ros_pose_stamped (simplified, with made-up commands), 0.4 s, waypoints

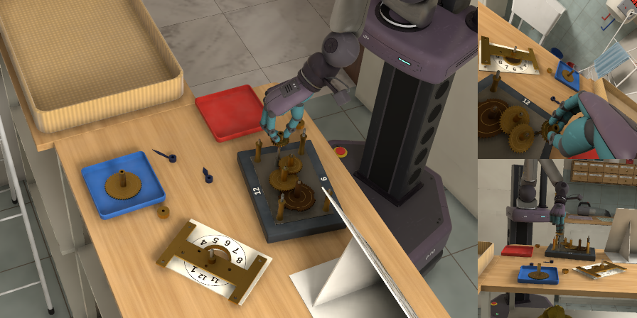R 541 46 129, 0 0 -100, 87 -49 0, 7, tips 16 34 124, 24 57 125, 6 54 125, -10 42 58, -22 41 53. Camera 1488 802 1363, -50 -46 -74, -71 70 4
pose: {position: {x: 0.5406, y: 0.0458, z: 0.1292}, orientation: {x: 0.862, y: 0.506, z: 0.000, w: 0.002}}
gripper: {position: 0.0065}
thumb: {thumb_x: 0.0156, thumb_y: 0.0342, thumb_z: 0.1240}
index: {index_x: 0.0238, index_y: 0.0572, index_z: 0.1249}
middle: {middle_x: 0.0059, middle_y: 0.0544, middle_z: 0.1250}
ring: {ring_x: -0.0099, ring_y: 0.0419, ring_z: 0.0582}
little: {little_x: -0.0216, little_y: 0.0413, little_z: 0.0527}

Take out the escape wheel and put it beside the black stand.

pose: {position: {x: 0.4835, y: -0.0012, z: 0.0917}, orientation: {x: 0.863, y: 0.506, z: -0.001, w: 0.002}}
gripper: {position: 0.0000}
thumb: {thumb_x: 0.0148, thumb_y: 0.0424, thumb_z: 0.1220}
index: {index_x: 0.0226, index_y: 0.0539, index_z: 0.1238}
middle: {middle_x: 0.0062, middle_y: 0.0491, middle_z: 0.1229}
ring: {ring_x: -0.0099, ring_y: 0.0433, ring_z: 0.0559}
little: {little_x: -0.0217, little_y: 0.0411, little_z: 0.0515}
